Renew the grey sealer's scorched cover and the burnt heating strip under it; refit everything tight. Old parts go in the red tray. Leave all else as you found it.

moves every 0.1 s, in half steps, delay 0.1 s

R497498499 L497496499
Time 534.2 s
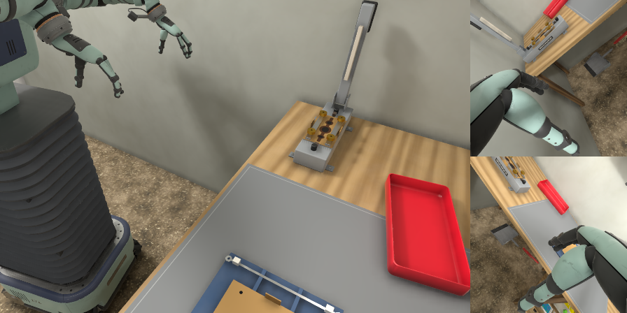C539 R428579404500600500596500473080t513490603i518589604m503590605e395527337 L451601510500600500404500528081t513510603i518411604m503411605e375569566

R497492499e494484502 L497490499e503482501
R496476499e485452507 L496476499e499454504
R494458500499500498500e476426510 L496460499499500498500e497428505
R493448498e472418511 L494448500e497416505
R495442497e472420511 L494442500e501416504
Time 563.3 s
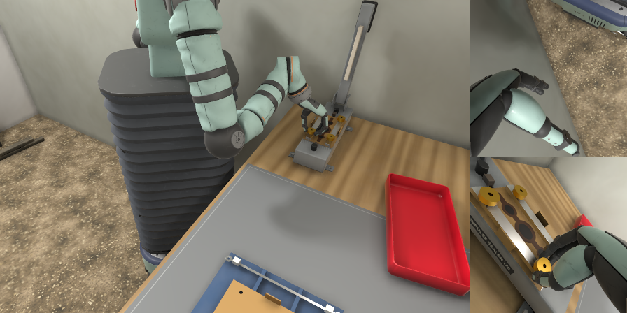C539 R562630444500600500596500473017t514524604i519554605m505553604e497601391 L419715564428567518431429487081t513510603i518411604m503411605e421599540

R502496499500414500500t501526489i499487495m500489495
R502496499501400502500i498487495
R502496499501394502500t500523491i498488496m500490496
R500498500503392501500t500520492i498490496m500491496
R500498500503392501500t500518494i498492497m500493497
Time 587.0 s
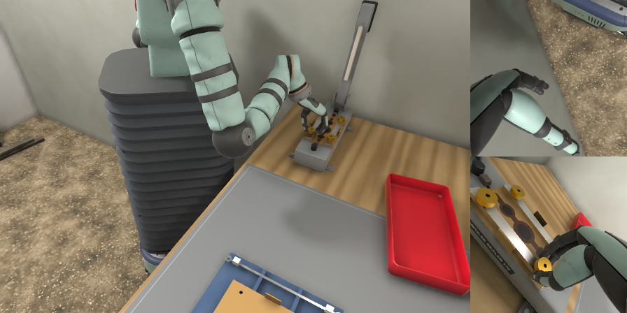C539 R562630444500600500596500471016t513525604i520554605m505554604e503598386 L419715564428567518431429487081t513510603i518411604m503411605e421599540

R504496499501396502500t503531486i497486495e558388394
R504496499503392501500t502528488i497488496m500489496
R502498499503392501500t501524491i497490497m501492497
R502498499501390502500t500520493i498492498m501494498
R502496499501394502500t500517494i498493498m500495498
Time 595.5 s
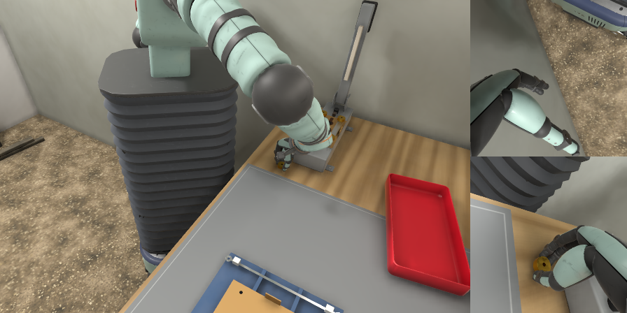C539 R539647422500600500472500596017t513525604i520555605m506554604e519554356 L419715564428567518431429487081t513510603i518411604m503411605e420599540

Rt501509498i499495499m500497499
Rt500499500i499500500m499500500
Ri500501500m500501500
Rt500499500i500502500m500502500
Rt500499500i500502500m501503500
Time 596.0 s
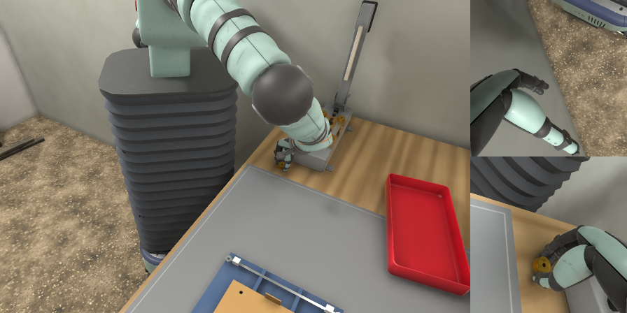C539 R539647422500600500472500596020t513523604i520556605m505555604e519554356 L419715564428567518431429487081t513510603i518411604m503411605e420599540

Rt500497500i500503500m500504500
Rt500496500i500504500m500504500
Ri500503500m500502500
Rt500497500m500502501
hold
R498482501500508500500
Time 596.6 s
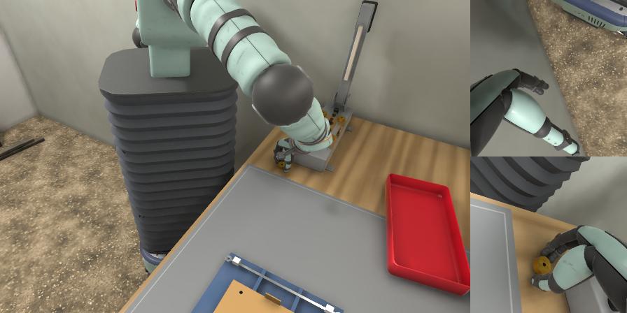C539 R539647422500600500472500596029t513519604i520561605m506560605e519554356 L419715564428567518431429487081t513510603i518411604m503411605e420599540

R500460500500520500500
R503436501500536500500e491442480
R505418503500552500500
R515422508500564500500
R524444515501568502500e468480481
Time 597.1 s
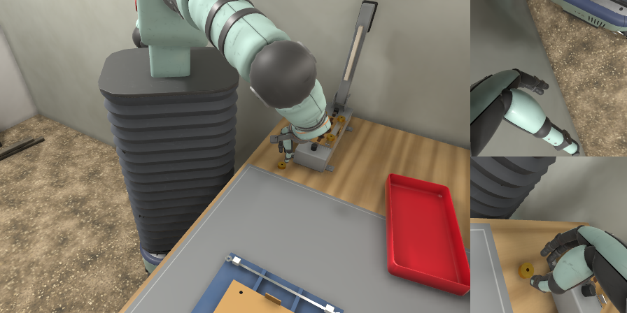C539 R540634422500600500498500600030t512518604i520561605m506561605e517542351 L419715564428567518431429487081t513510603i518411604m503411605e421599540

R534464520501572502500e451532480
R547480522500580500500e452568489
R561486524499590498500
R567490524499596498500
R569490523499598496500
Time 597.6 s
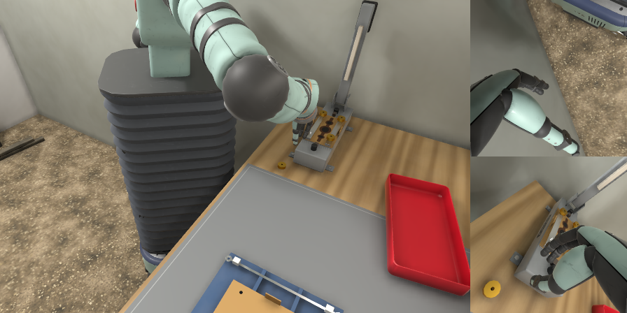C539 R550625427498600500565501576030t513518604i520561605m506561605e508551349 L419715564428567518431429487081t513510603i518411604m503411605e421599540

R568490526499598498500
R566492527497598499500
R564492527497596499500
R559494527497594499500
R542506520498592501500
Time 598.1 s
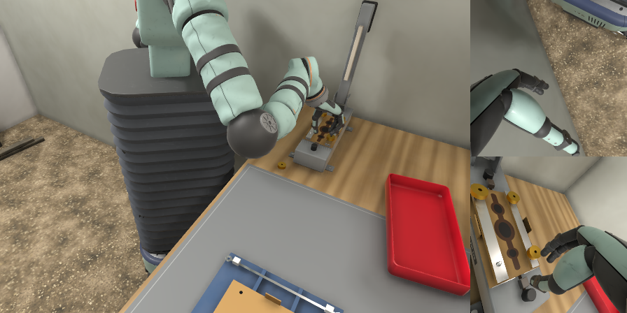C539 R569623434500600501600500496030t513518604i520561605m505561605e511581368 L419715564428567518431429487081t513510603i518411604m503411605e420599540

R523518511496586501500
R506524506496566501500e487552599
R497524503498544501500
R496524501498522501500
R497522499498508501500
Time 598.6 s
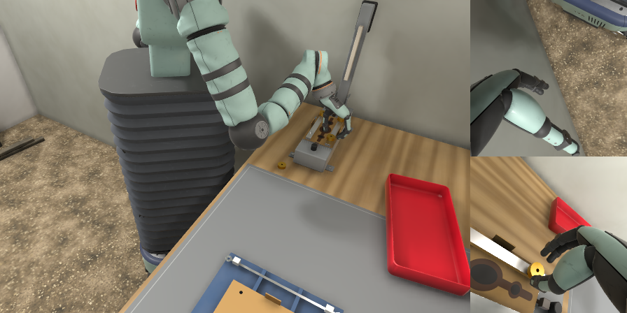C539 R575627437500600501575501434030t513518604i520561605m506561605e510599396 L419715564428567518431429487081t513510603i518411604m503411605e421599540

hold
R500502500
hold
hold
R498498501500498500500t500503500i500496500m500496500
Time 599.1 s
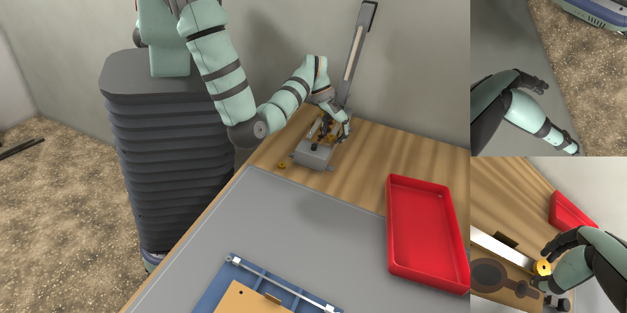C539 R575630437499600500572500431030t513518604i520561605m506561605e510599397 L419715564428567518431429487081t513510603i518411604m503411605e421599540

R498498501499496498500t500505500i500495500m500495500
R499496498500494500500i500495500m500495500
R499496498500490500500t500504500i500495500m500495500
R500498500500484500500t500499500i500499500m500499500
R500498500500474500500t502520494i498491497m499491496
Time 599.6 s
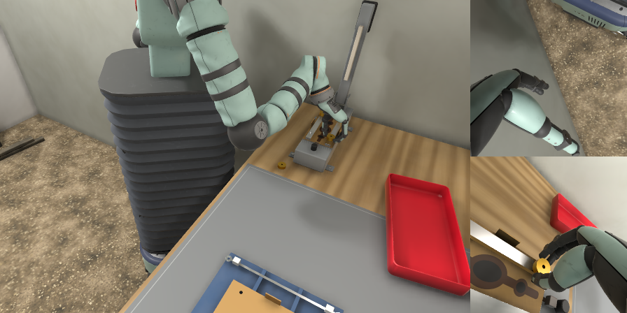C539 R575630437500600500577500436021t513522604i520555605m505555606e510598395 L419715564428567518431429487081t513510603i518411604m503411605e421599540

R499498498500456500500t504535483i497483493m499483491e522460432
R500496500502438499500t505539479i497481492m499481490
R501496497503414501500t505540477i497479491m499479489
R502496499501396502500t504538478m499480490
R502496499500388500500t503535481i499481492m500482491e525392411
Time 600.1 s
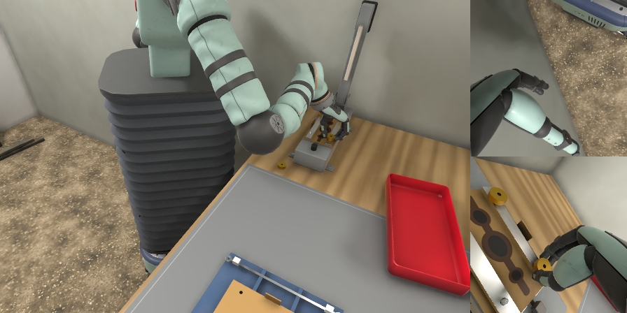C539 R575630437500600500599500489016t515525604i517554605m505553604e515586376 L419715564428567518431429487081t513510603i518411604m503411605e420599540

R499496498502386499500t499531485i502483494m499485493
R497496499503390501500t498527489i501487496m497487495
R498498501501394502500t499521492i498492497m495490496
R502496499503406501500t501512497i499496499m496492498
R505496496503418501500t501508498i499499500m498494498
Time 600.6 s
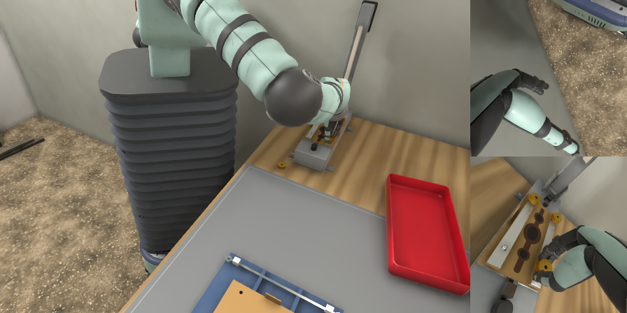C539 R574630437500600499561501580016t512525604i520552605m506555605e525558361 L419715564428567518431429487081t513510603i518411604m503411605e421599540

R507496496500424500500t500507498i499500500m500495498
R506496498500414500500i499498499m500494498
R504496499501396502500t496511497i499494498m500493497
R503496501503386501500t497518494i498489497m500489496
R503496503503384501500t499527489i498485495m499484493
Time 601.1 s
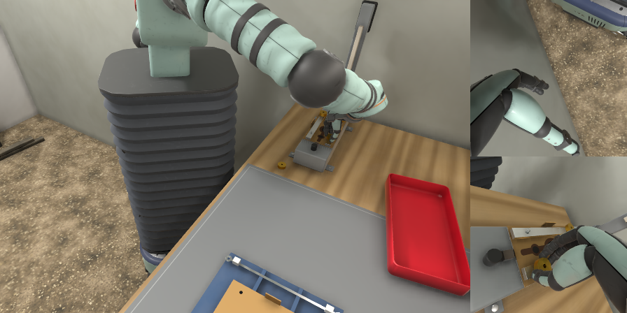C539 R574630436500600499480501598017t515525604i520554605m505555605e535553368 L419715564428567518431429487081t513510603i518411604m503411605e421599540

R503496503502386499500t499527488
R503496503500386500500t499526489
R502496506498386501500t498523491i497488496m501485494e549498589
R502496506498386501500t497520492i498490497m502487495
R502496506500400500500t496517494i498492498m501489496
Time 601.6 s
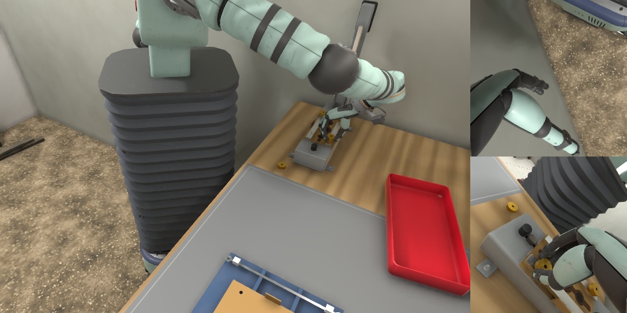C539 R575630436500600500405500530015t515526604i520552605m504555605e547557388 L419715564428567518431429487081t513510603i518411604m503411605e421599540

R499496504500420500500t495513496i499494498m500491497
R499496504498452501500t495508497i499496498m500492497
R499496504498480501500t495506498i499498499m500494498
Rt497504498i499499499m500495498
Rt498508498i499497499m500492497
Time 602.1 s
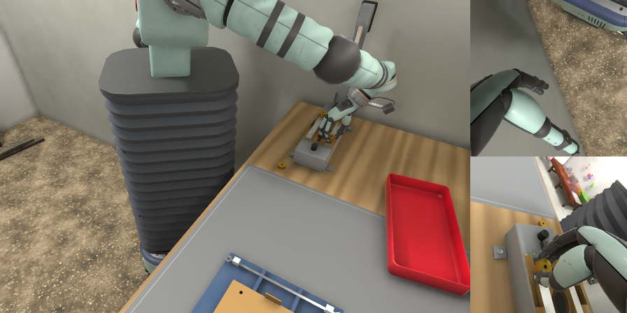C539 R575630436499600500402499480017t512524604i521553605m505556606e551557398 L419715564428567518431429487081t513510603i518411604m503411605e421599540

Rt499510497i499496499
R497496505499506498500t499504499i500498500m500496499
R497498505501516497500t500499500i500501500m499500500
R499498504502534499500m500501500
R499496504500554500500t500498500i500502500m500502500
